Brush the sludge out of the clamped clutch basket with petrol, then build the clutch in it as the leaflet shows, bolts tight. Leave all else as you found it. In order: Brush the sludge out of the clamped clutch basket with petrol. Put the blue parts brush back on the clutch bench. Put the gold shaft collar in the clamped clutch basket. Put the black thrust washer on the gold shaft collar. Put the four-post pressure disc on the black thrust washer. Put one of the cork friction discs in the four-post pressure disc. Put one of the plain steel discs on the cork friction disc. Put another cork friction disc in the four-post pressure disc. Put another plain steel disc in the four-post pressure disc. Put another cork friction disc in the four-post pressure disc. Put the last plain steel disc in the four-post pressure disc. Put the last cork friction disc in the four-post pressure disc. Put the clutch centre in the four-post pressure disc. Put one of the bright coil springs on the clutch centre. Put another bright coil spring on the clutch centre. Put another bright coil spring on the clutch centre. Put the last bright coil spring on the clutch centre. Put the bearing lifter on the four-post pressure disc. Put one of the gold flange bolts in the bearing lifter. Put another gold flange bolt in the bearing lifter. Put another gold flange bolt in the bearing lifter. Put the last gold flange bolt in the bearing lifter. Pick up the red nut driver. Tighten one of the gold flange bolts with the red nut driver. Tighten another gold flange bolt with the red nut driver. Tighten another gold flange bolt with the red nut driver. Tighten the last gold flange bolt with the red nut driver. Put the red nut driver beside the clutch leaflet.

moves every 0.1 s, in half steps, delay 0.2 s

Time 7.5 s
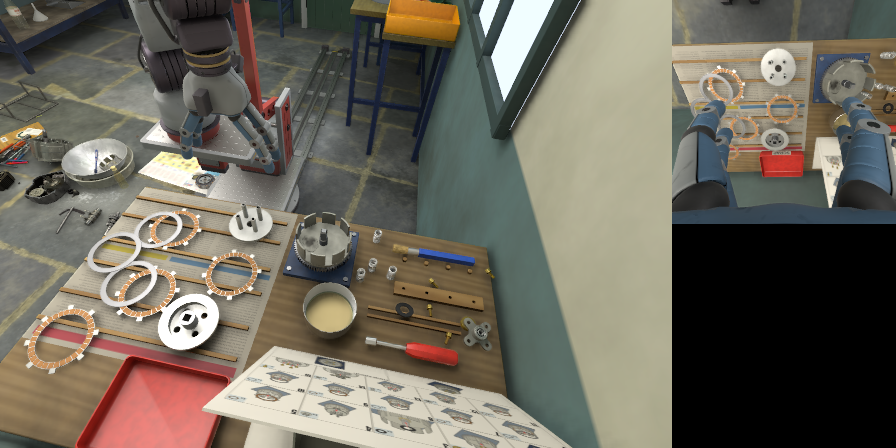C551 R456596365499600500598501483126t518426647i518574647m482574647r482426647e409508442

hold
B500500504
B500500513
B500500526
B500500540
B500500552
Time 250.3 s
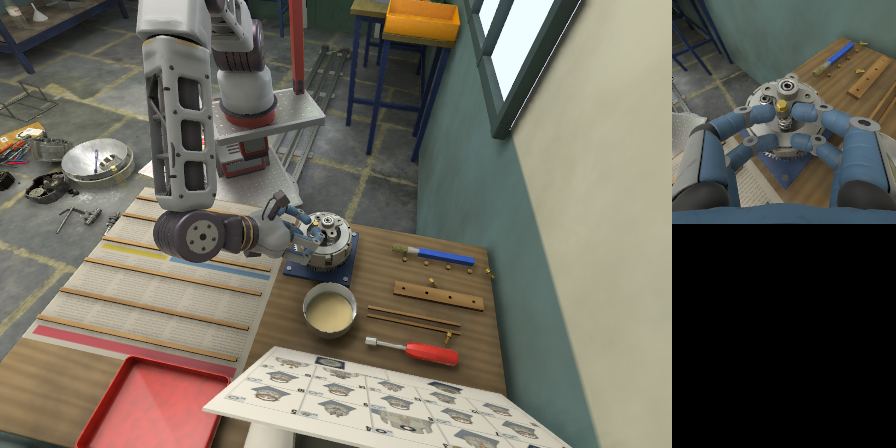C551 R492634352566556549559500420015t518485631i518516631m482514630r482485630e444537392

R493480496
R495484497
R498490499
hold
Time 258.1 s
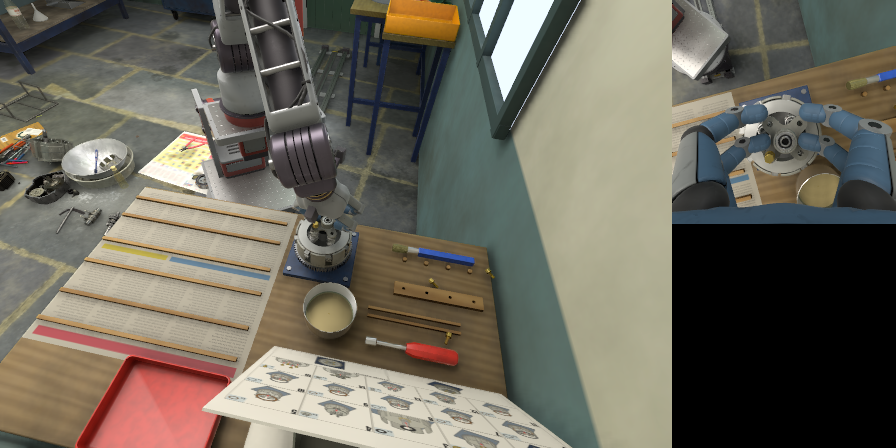C551 R502631362517591539592500460030t518477631i518523631m482523631r482477631e463521410

Rt500502500i500496500m500500499r500500499
Rt500497500i500499500m500498499r500501499
Rt500499498i500497498m500495497r500505497
Rt500502497i500493496m500490496r500510496
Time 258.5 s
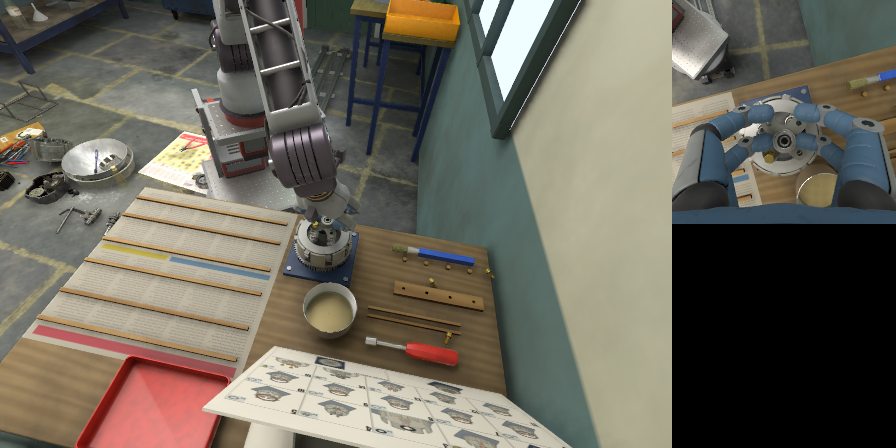C551 R502631362517591539592500460018t518483631i518517631m482520631r482480631e463521410

Rt500506496i500489494m500486494r500514494
Rm500487494
Rt500503499i500495498
Ri500499500
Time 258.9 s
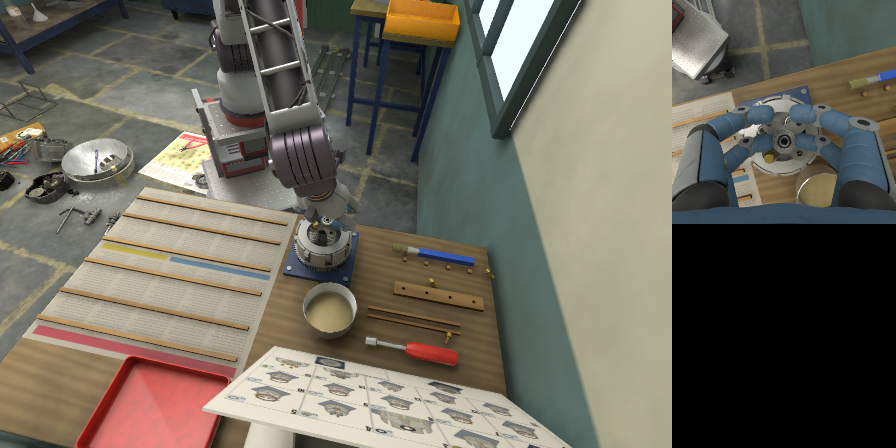C551 R502631362517591539592500460014t518484629i518513628m482519630r482481630e463521410

hold
R500492500
R500486500t500497504i500509506m500496501r500504501
R500482500
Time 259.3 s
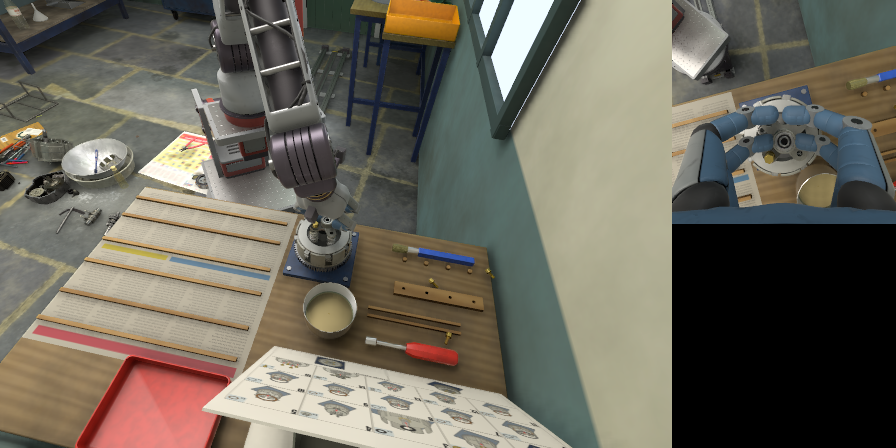C551 R502631362517591539592500460003t518488627i518507625m482519630r482481630e463521410

R500482500500498500500t500497503i500508504m500495500r500505500
R498486501500492500500m500494498r500506498
R496494499500486500500m500493498r500508497
R492500500501478502500m500498499r500502499
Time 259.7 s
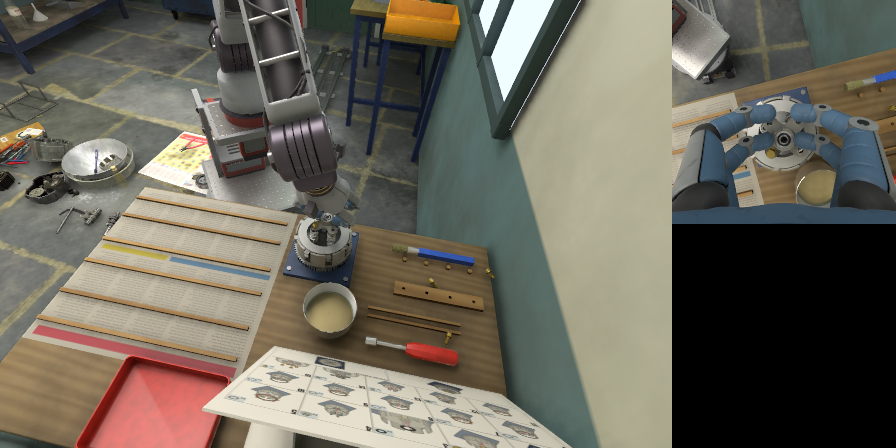C551 R502627362517591539592500461014t518485631i518515630m482517632r482482632e463520411

R490500501501472502500m500501500r500499500
R492500500500476500500
R494502500500482500500
R496502501500488500500m500501500
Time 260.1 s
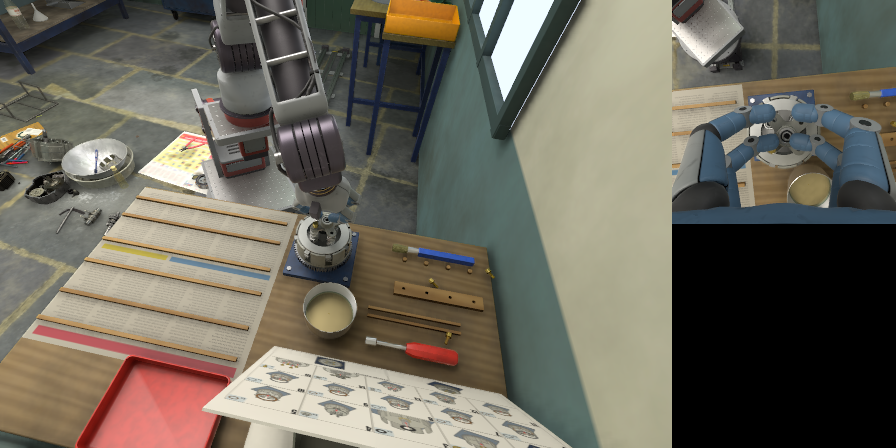C551 R500627362509591541597500477015t518484631i518516630m482514630r482486630e464521411

hold
hold
hold
hold
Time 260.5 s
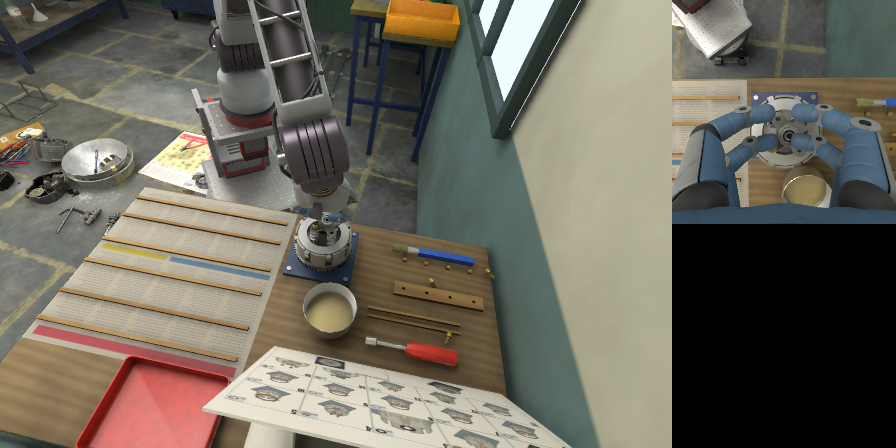C551 R499627362507591542599500484015t518484631i518516630m482515631r482485631e465522410

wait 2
R497496497502510499500r500499500
R493492492503520497500
R488496487507536494500
R483504484508550493500
R480506481510558493500
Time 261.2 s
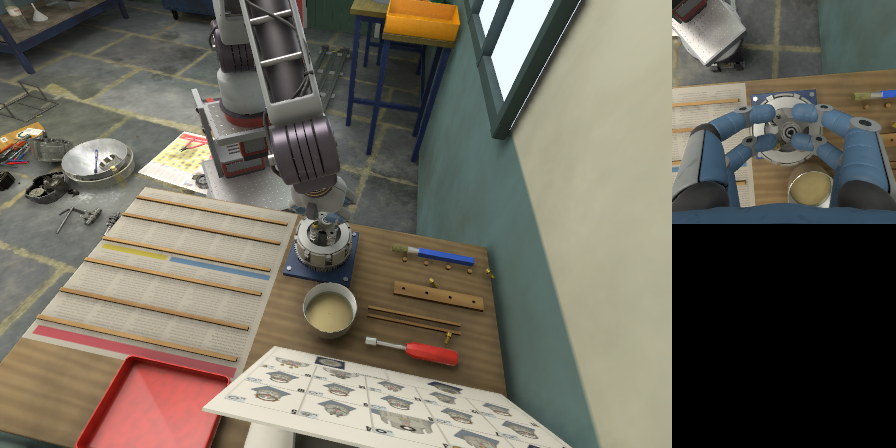C551 R499626361510590542597499477015t518484631i518516630m482515631r482484631e463522410

R480506481510560493500
R480506481510560493500
R480506483510558491500
R483506484508554493500
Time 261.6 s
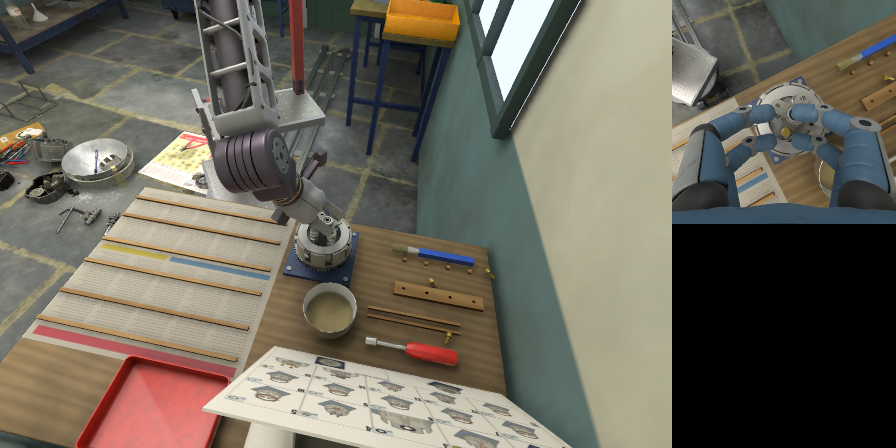C551 R495627357535585539576498436015t518484631i518516630m482515631r482484631e455521408

R486508487507546494500
R492516494505526496500
R495522497502510499500
R499518498
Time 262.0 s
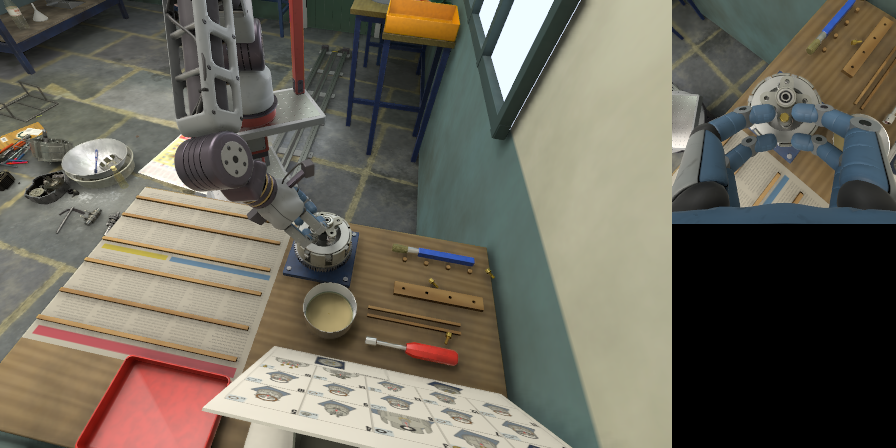C551 R493628354550582529550499413015t518484631i518516630m482515631r482484631e449519408

R499508498
hold
hold
hold
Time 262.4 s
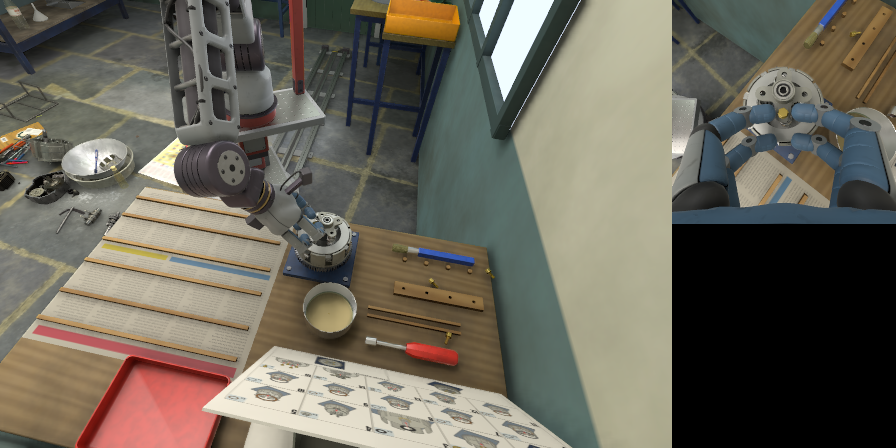C551 R492632353552581527546500411015t518484631i518516630m482515631r482484631e448520407

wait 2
R501502502500506500500
R499506504500512500500
R499508504500514500500
R501508502500514500500
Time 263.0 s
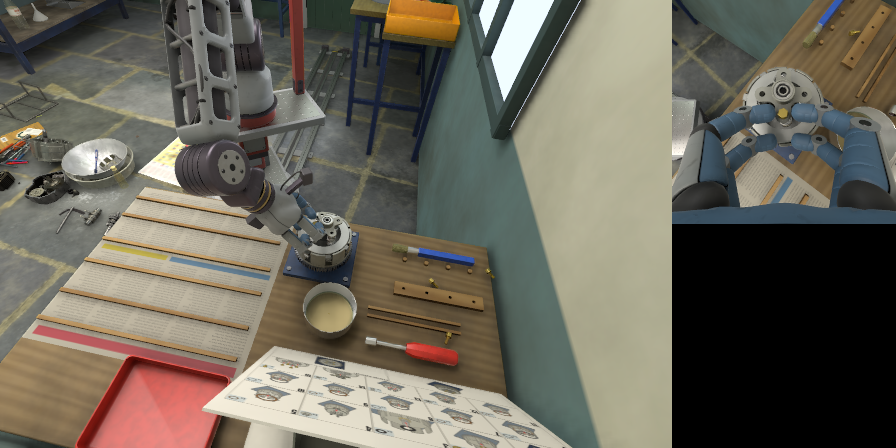C551 R492632353553581526544500410015t518484631i518516630m482515631r482484631e448520407

R501510502
R501512502
R500510500
hold
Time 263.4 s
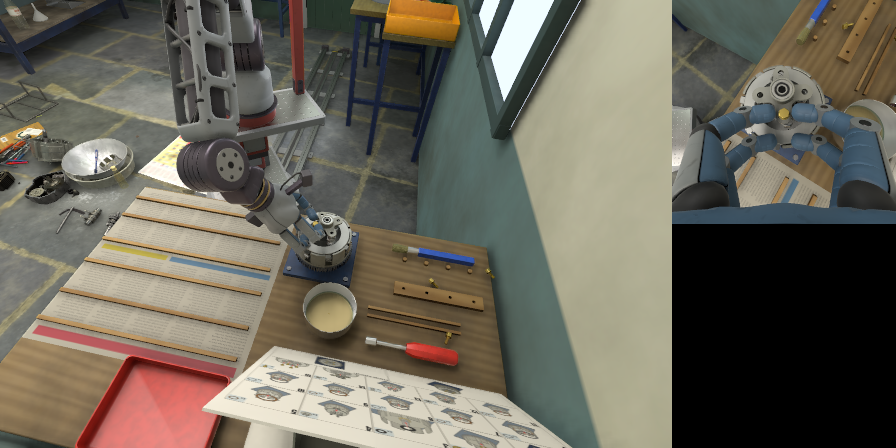C551 R492634354554581521537500407015t518484631i518516630m482515631r482484631e448519408

hold
Rt500502500i500499500m500498500r500502500
Rt500505500i500495500m500495500r500505500
Rr500505500
Rt500504500i500495500m500495500r500505500
Rt500499500i500500501m500495500r500505500
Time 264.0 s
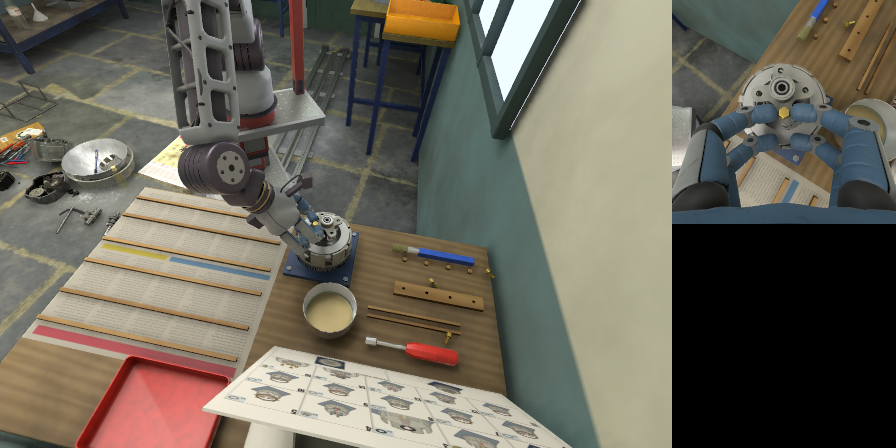C551 R492635354554581521537500407013t518486631i518515630m482514631r482485631e448520408

Ri500501500m500495500r500505500
Rm500495500r500505500
Rt500501499i500497498m500498499r500502499
Rt500505497i500492496m500495496r500505496
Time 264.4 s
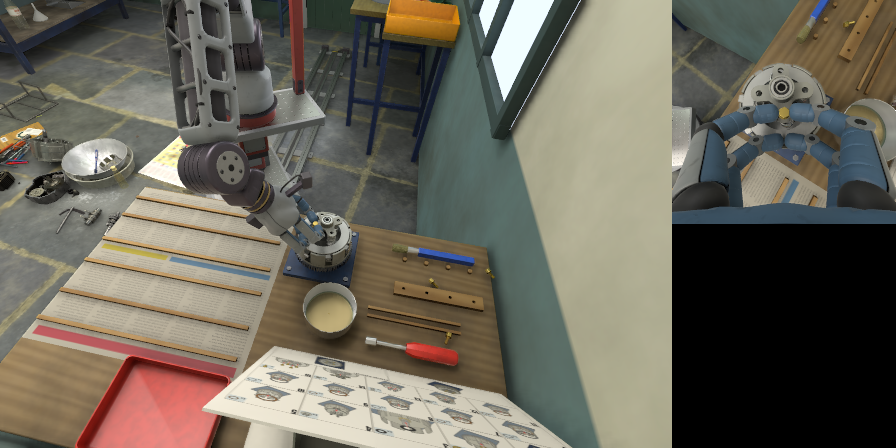C551 R492635354554581521537500407010t518488631i518513631m482507631r482492631e448520408

Rt500508496i500487494m500491493r500509493
Rt500508496i500487493m500490493r500511493
Ri500487493m500490494
hold
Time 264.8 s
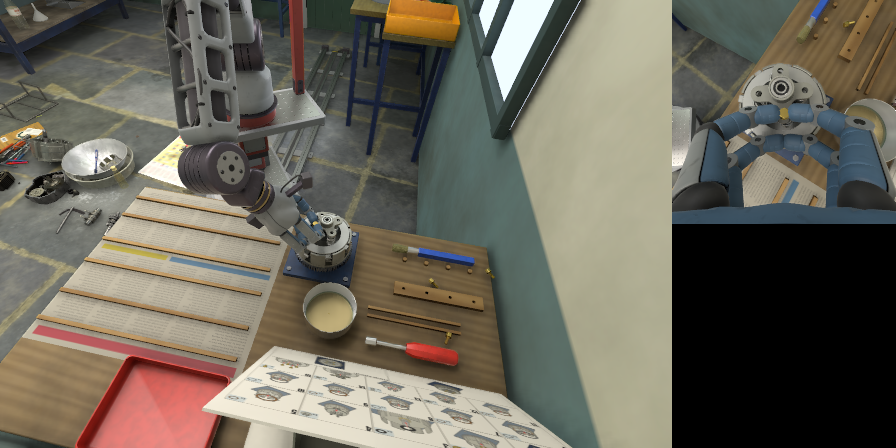C551 R492635354554581522537500407006t518490629i518511630m482506629r482494629e448520408

R500498500t500504498i500490495m500493496r500507496
R500494500t500505497i500489494m500492495r500508495
R500492500t500506497i500488493m500491495r500509495
R500490500t500507496i500487492m500490494r500510494
R500492500499500498500
Rt500508495
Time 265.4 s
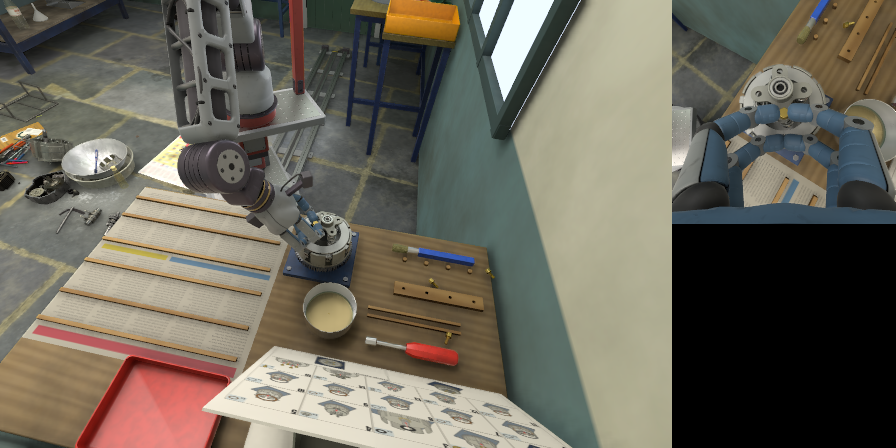C551 R492634354554581522537500407006t518489630i518511631m482506629r482494629e448519408

hold
hold
hold
hold
hold
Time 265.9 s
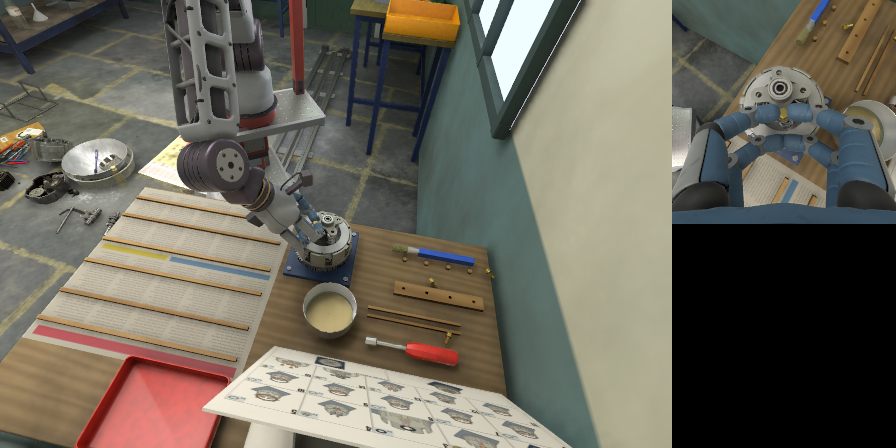C551 R492634354555581521537500407006t518489631i518511631m482506629r482494629e448519408

hold
hold
hold
hold
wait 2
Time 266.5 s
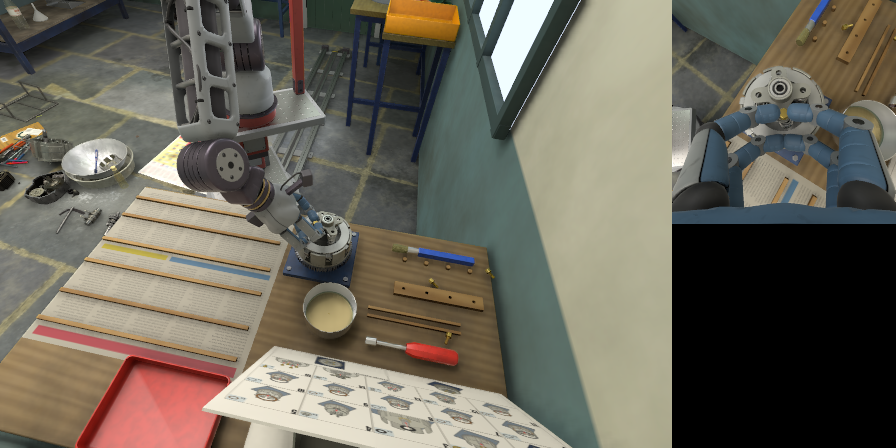C551 R492634354555581521537500407006t518489631i518511631m482506629r482494629e448519408

hold
hold
hold
hold
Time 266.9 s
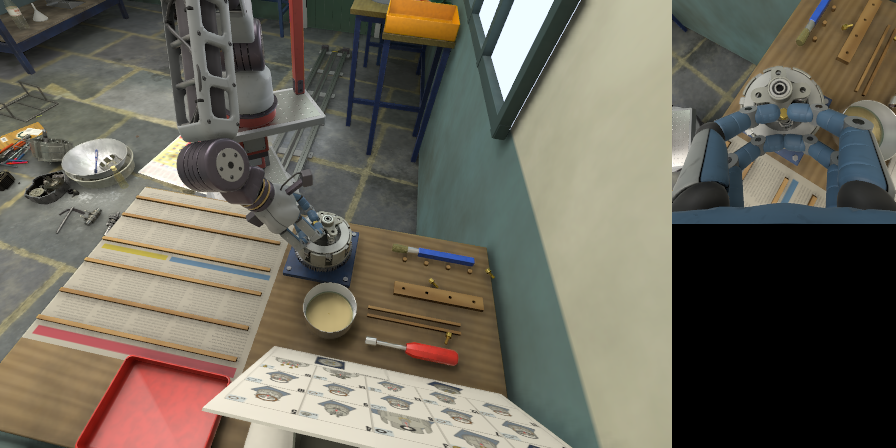C551 R492634354555581521537500407006t518489631i518511631m482506629r482494629e448519408

hold
hold
hold
hold
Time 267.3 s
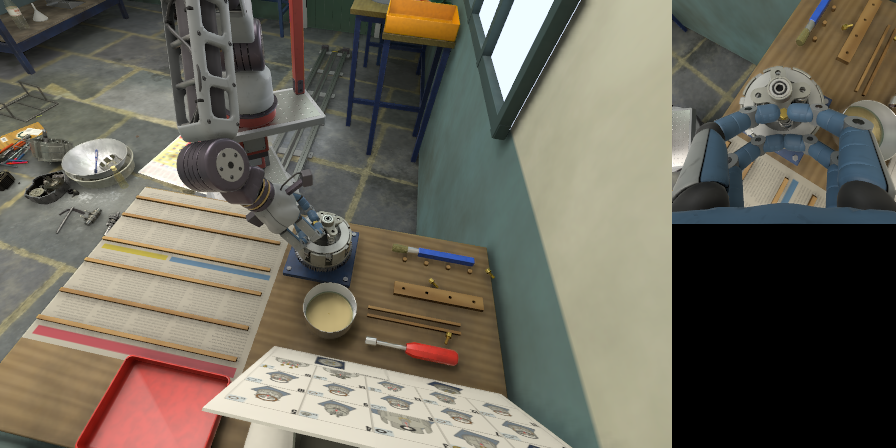C551 R492634354555581521537500407006t518489631i518511631m482506629r482494629e448519408

hold
hold
hold
hold
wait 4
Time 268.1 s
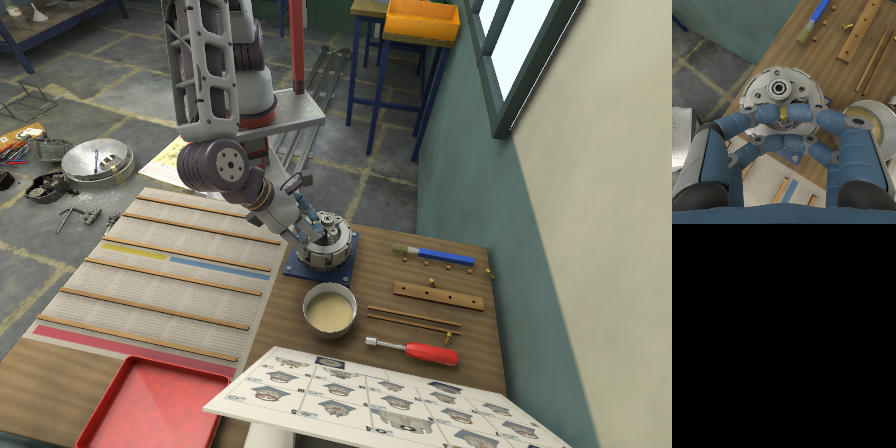C551 R492634354555581521537500407006t518489631i518511631m482506629r482494629e448519408

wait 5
Rt500509493i500487493
hold
hold
hold
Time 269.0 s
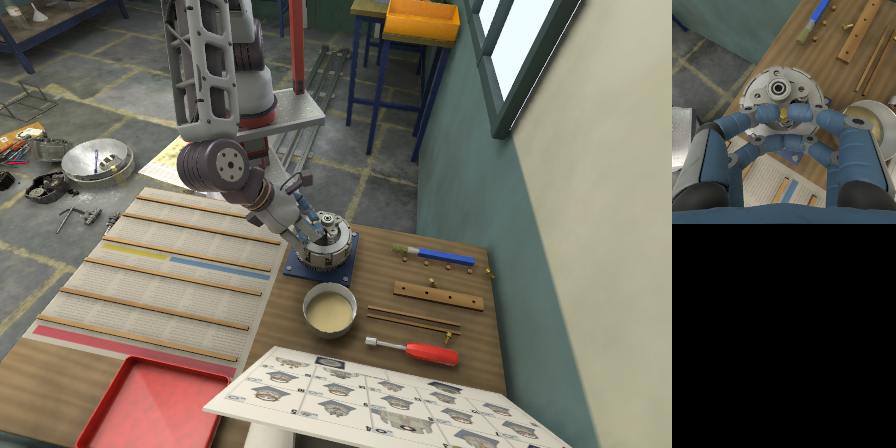C551 R492634354555581521537500407006t518489631i518511631m482506629r482494629e448519408

hold
hold
hold
hold
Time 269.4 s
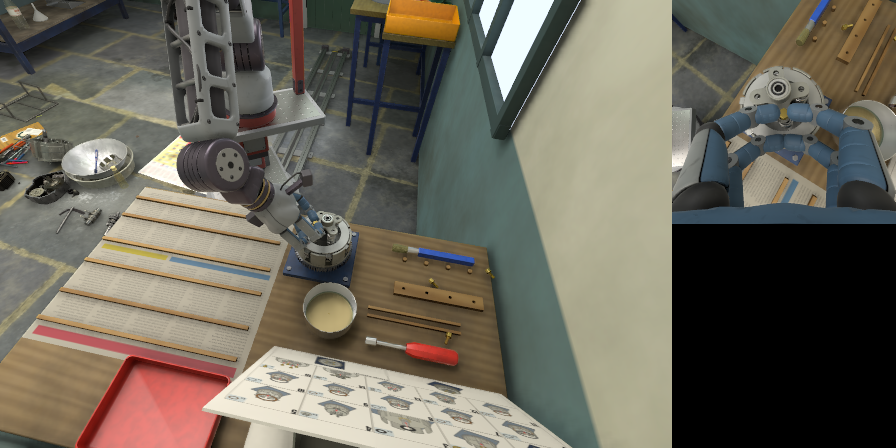C551 R492634354555581521537500407006t518489631i518511631m482506629r482494629e448519408

hold
hold
hold
hold
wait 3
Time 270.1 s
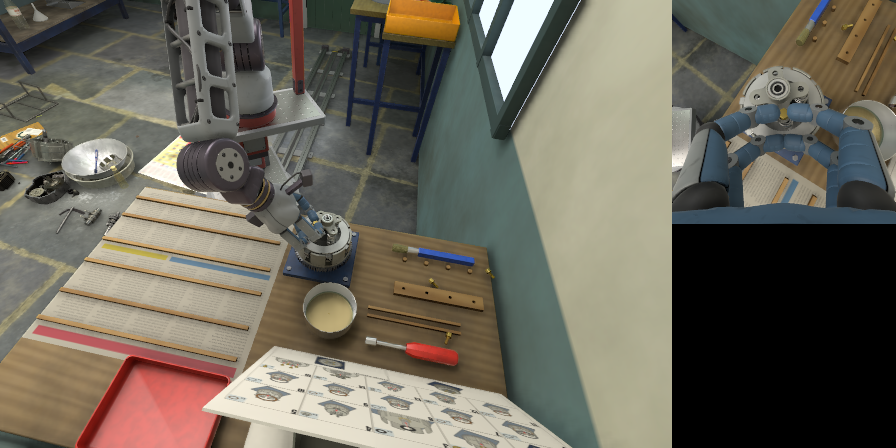C551 R492634354555581521537500407006t518489631i518511631m482506629r482494629e448519408

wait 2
R498496499
R496496495
R496496493
R496496493
R494496493
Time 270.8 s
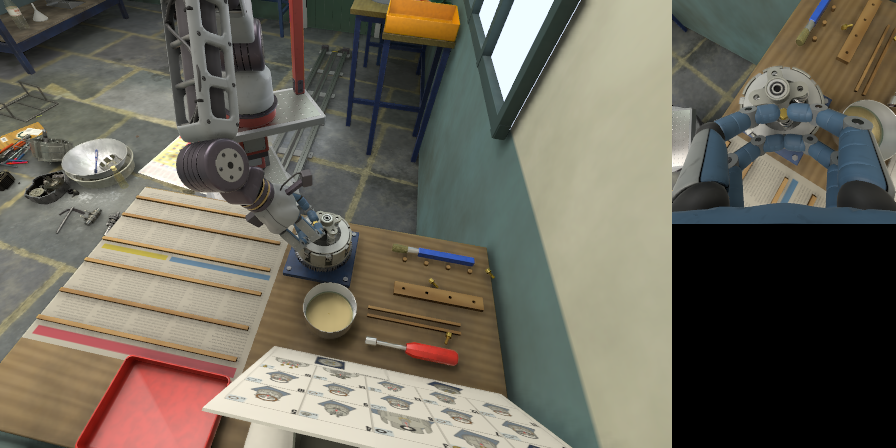C551 R492634353555581521537500407006t518489631i518511631m482506629r482494629e448519408

R494496493i499490494
hold
hold
hold
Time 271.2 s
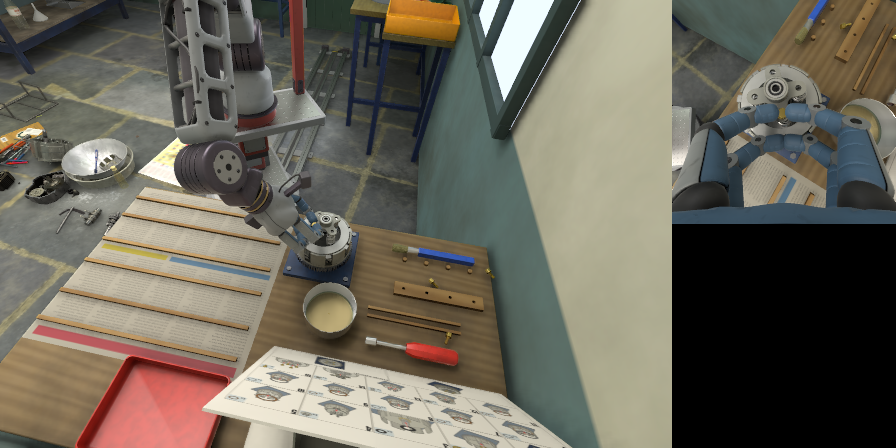C551 R492633353555581522537500407006t518488632i518509631m482506629r482494629e447520408

hold
hold
hold
Rt500511491i499491496
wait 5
Rt501512490i499492496
hold
hold
hold
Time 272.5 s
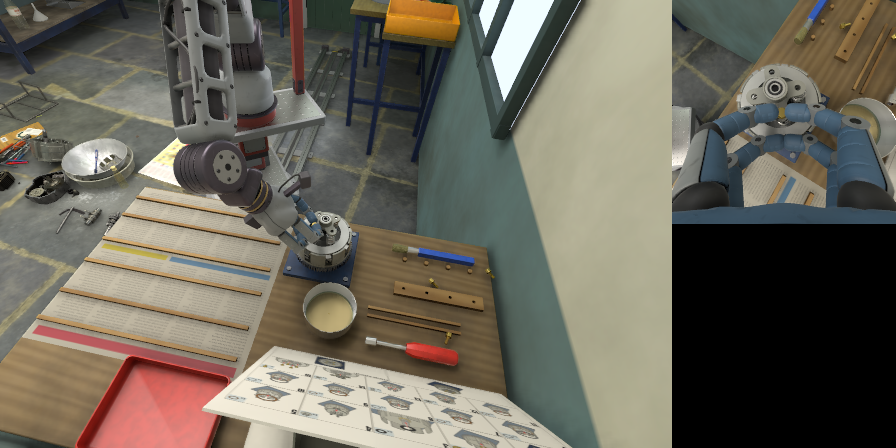C551 R492633352555581521537500407006t518487633i518509631m482506629r482494629e447520408

Rt499511492i499489494m500488493r500512493
hold
hold
hold
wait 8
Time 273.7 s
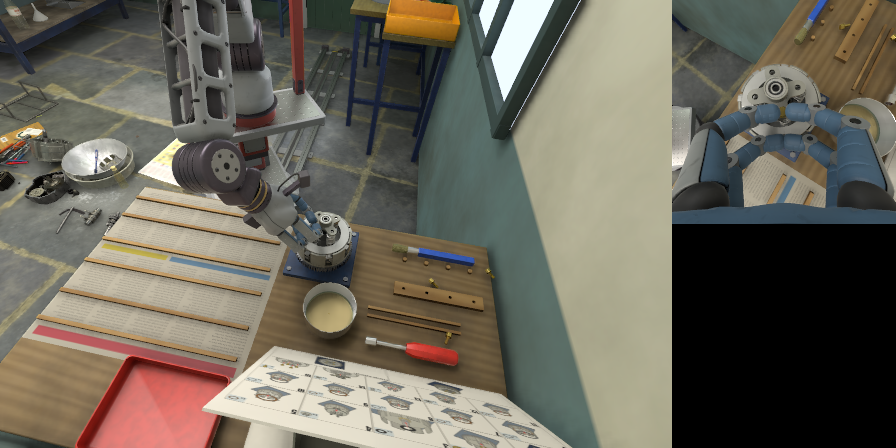C551 R491633352555581521537500407004t518489631i518510632m482506630r482494630e447519408

hold
hold
hold
hold
hold
hold
hold
Rt500511493i499488493m500488493r500512493
hold
hold
hold
hold
hold
hold
hold
hold
hold
hold
Rt500510493i500488492
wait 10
Rt500510494i500487491
hold
hold
hold
hold
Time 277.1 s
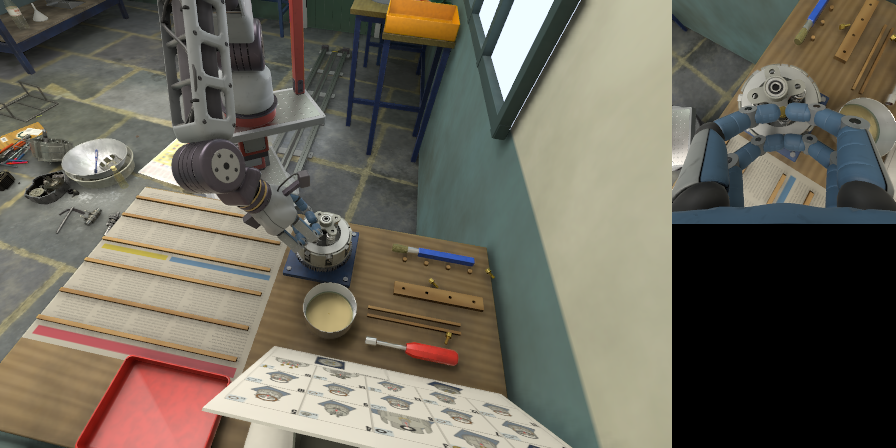C551 R491633352555581521537500407004t519489631i518509632m482506630r482494630e447519408

hold
hold
hold
hold
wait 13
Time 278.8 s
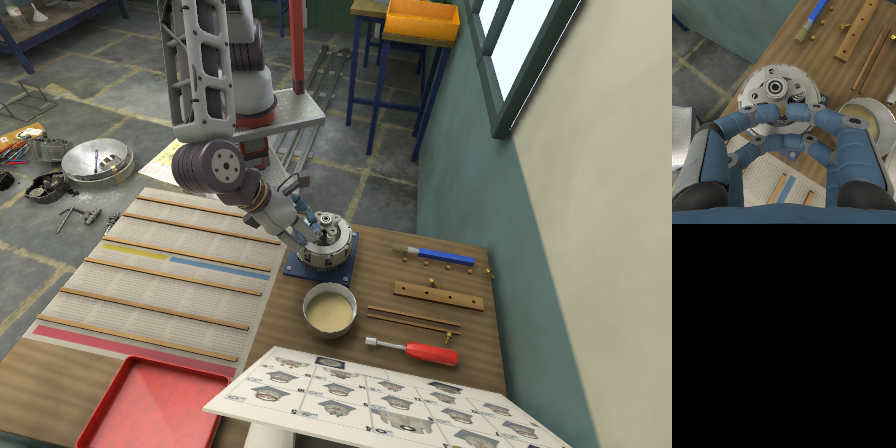C551 R491633352555581521537500407004t519489631i518509632m482505630r482494630e447519408

hold
hold
hold
hold
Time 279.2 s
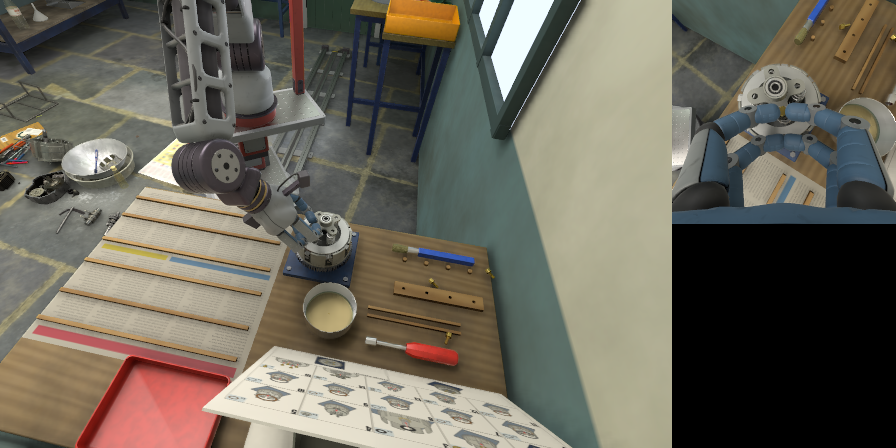C551 R491633352555581521537500407004t519489631i518509632m482505630r482494630e447519408

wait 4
R500502500
R503502503
R504502507t500509495i500487490
R504502507
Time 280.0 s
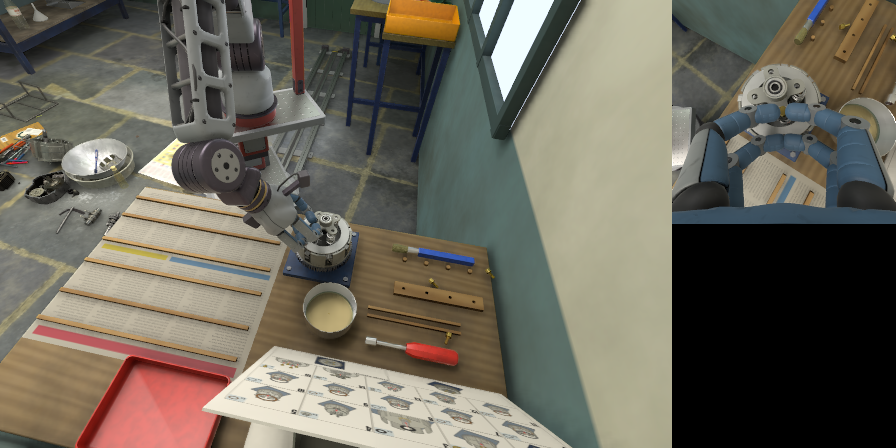C551 R491633352555581521537500407004t519489631i518510632m482506630r482494630e447519408

hold
R501502504
hold
hold
hold
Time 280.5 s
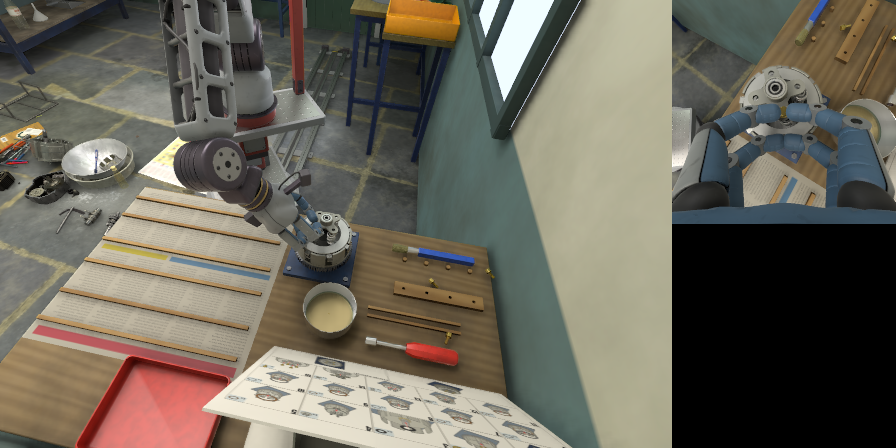C551 R492633353555581521536500407004t519490631i518510631m482505630r482494630e447519409

Rt500504498i500492496m500494497r500506497
Rt500501500i500499500m500499500r500501500
Rt500499500i500501500m500501500r500499500
hold
Rt500498500i500501500m500501499r500499499
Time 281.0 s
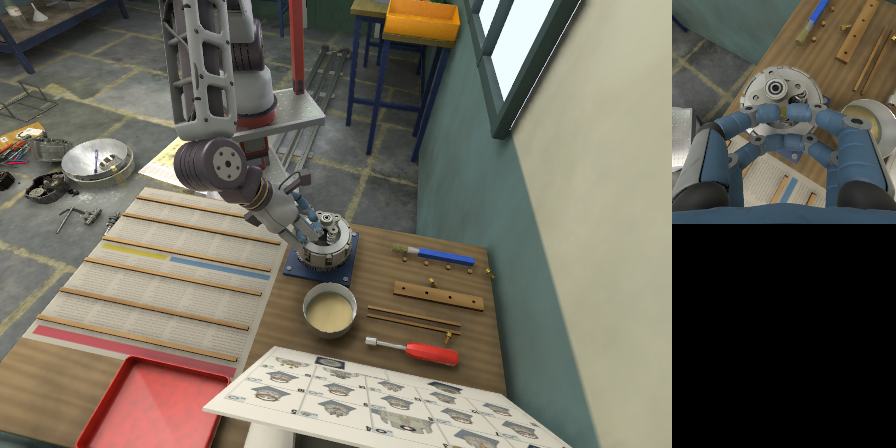C551 R492633353555581521536500407005t519490631i518510631m482506630r482494630e447519409

Rt500498500i500502500m500501499r500499499
Rt500495500i500506500m500505500r500495500
Ri500507500m500508501r500493501
Rt500497500i500504500m500507501
Ri500500499r500496500
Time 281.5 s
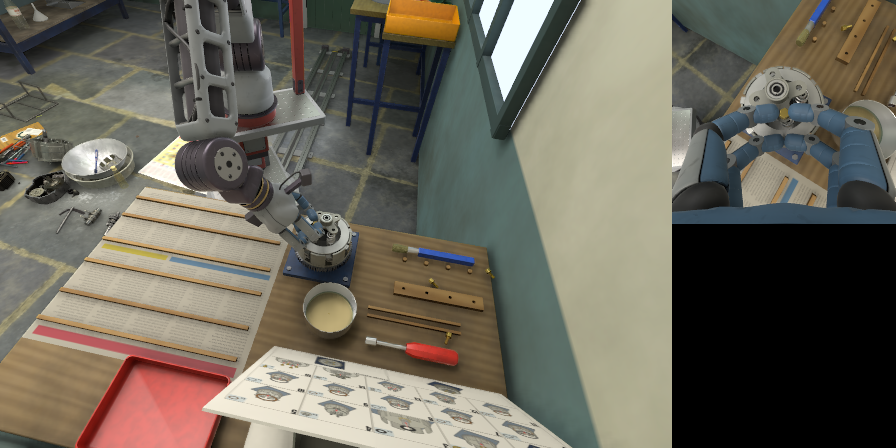C551 R492633354555581521537500407009t519488631i518512631m482508630r482492630e447519409

Rm500502500r500498500
hold
hold
hold
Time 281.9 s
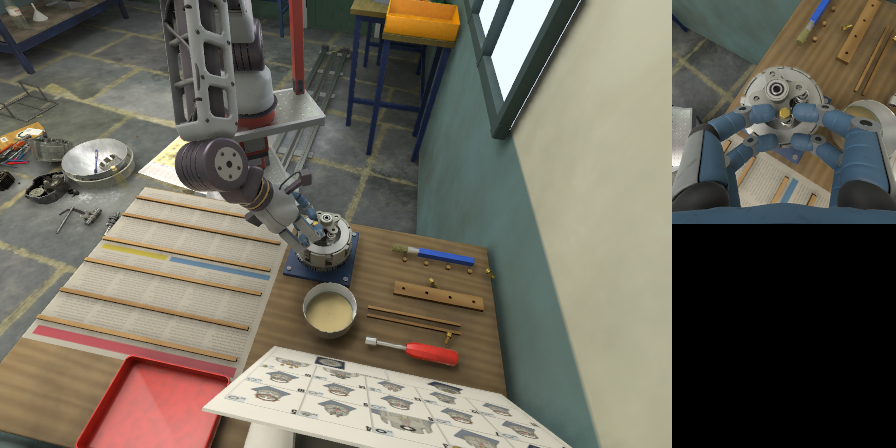C551 R492633354555581521537500407016t519484631i518516631m482515631r482485631e447519409

hold
hold
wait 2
R502506499
R502510499
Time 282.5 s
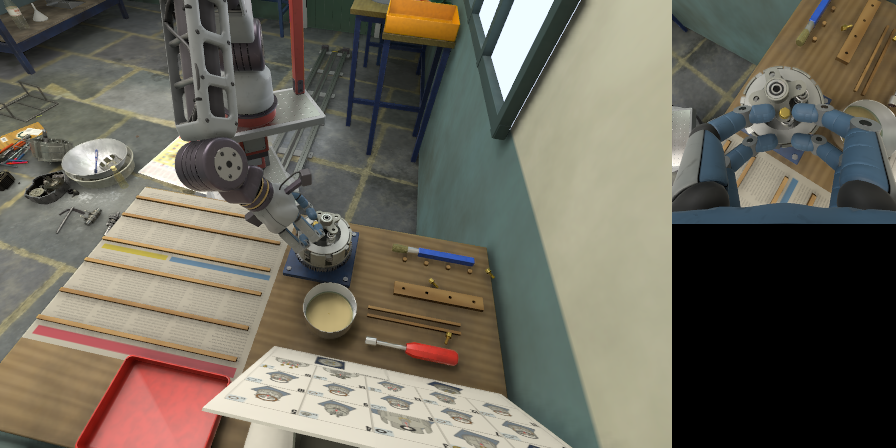C551 R492633354555581521537500407016t519484631i518516630m482515631r482485631e447519409

R502512499
R502510499
hold
R500502500
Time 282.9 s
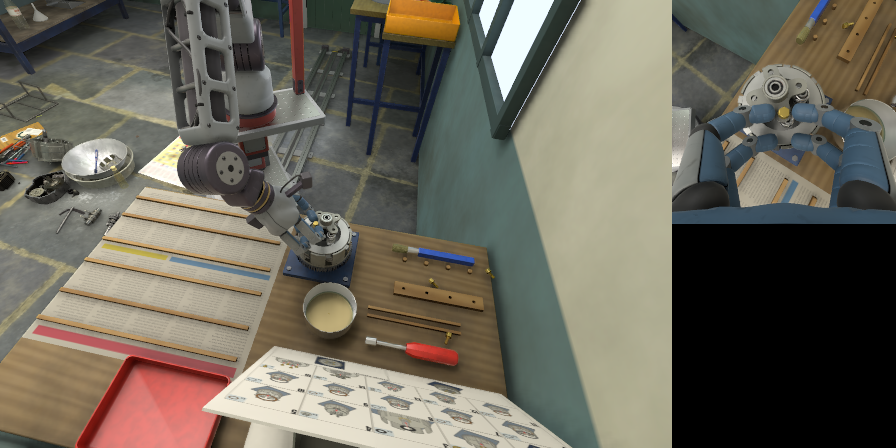C551 R492635354555581521537500407016t519484631i518516630m482515631r482485631e448520408

hold
hold
hold
hold
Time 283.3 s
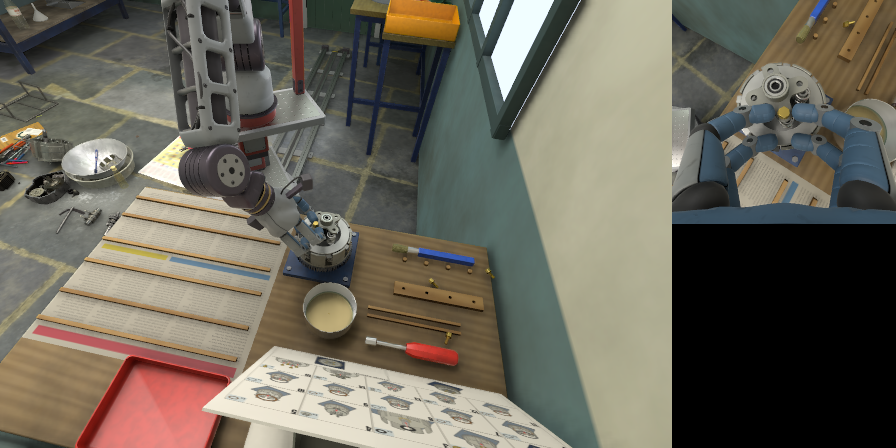C551 R492636354555581521537500407016t519484631i518516630m482515631r482485631e448520407

R500502500
R500504500
hold
hold
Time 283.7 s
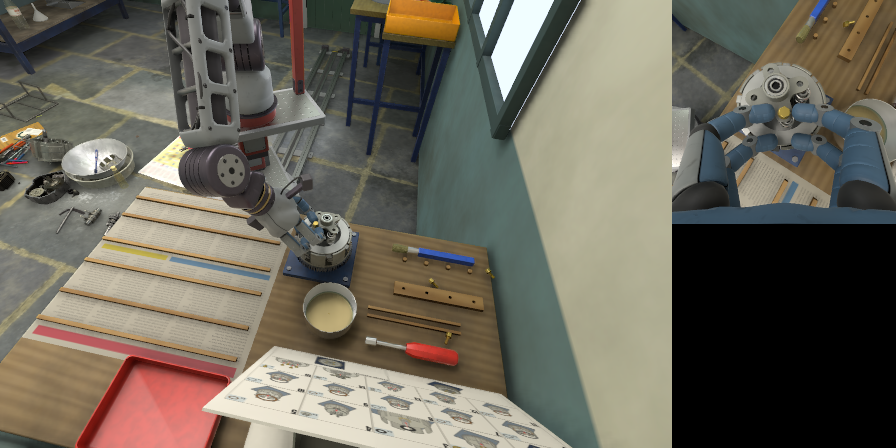C551 R492636354555581521537500407016t519484631i518516630m482515631r482485631e448520407

Rt500501500i500499500
hold
hold
hold
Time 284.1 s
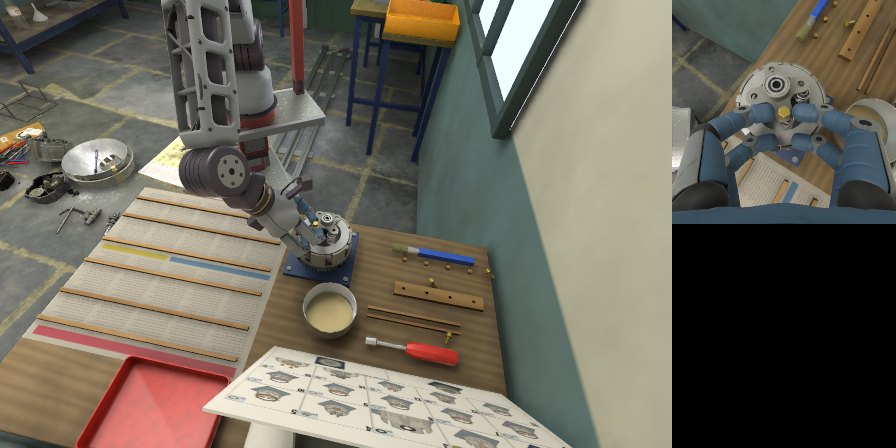C551 R492636354555581521537500407016t519484631i518516630m482515631r482485631e448520407

hold
hold
Rt499501499
hold
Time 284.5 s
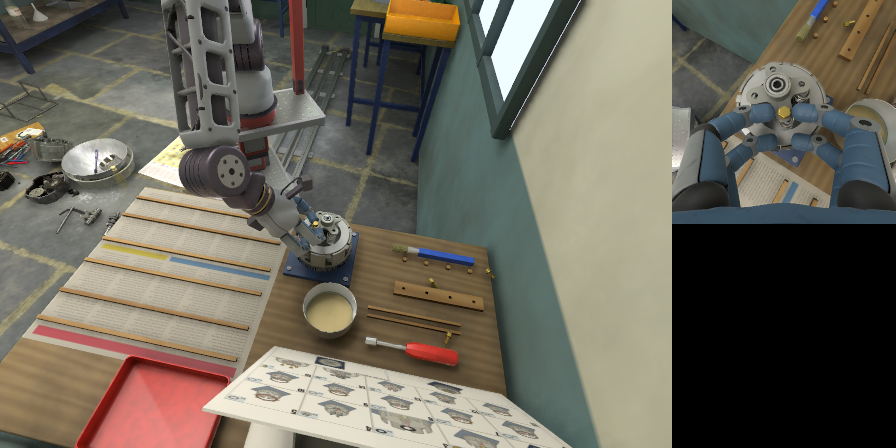C551 R492636354555581521537500407016t519484631i518516631m482515631r482485631e448520407

hold
Ri500498500
hold
hold
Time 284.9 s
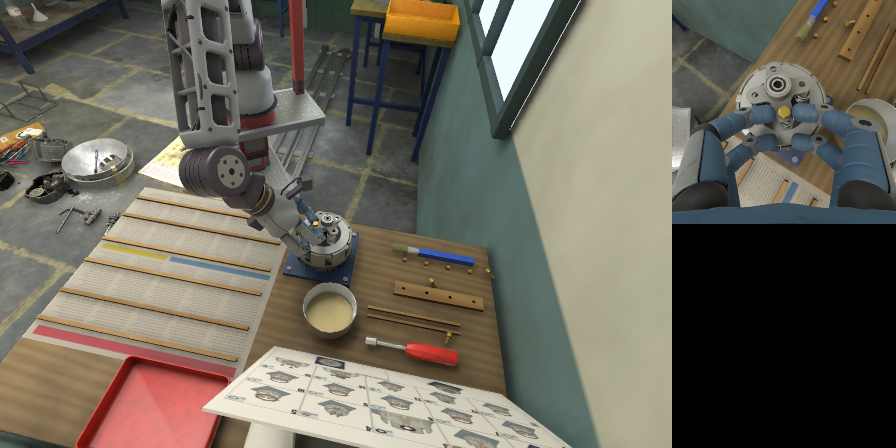C551 R492636354555581521537500407016t518484630i518516631m482515631r482485631e448520407

hold
hold
Rt501501500
hold
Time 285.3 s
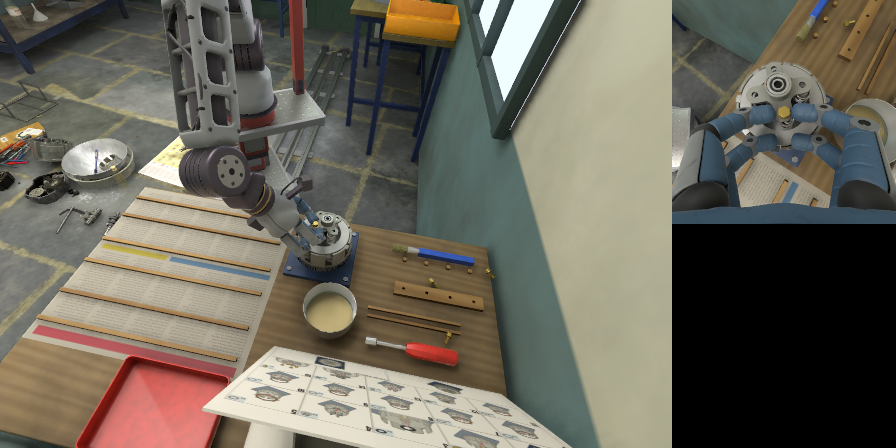C551 R492636354555581521537500407015t518484630i518516631m482515631r482485631e448520407

hold
hold
hold
hold
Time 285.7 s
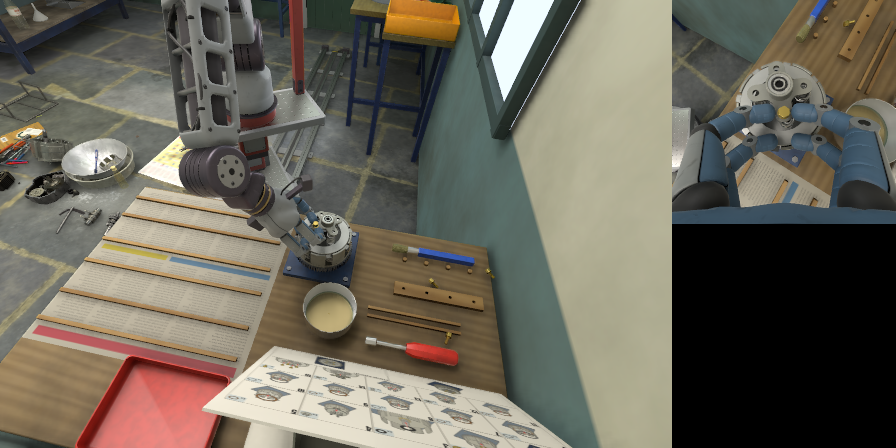C551 R492636354555581521537500407015t519484631i518516631m482515631r482485631e448520407

hold
hold
hold
hold
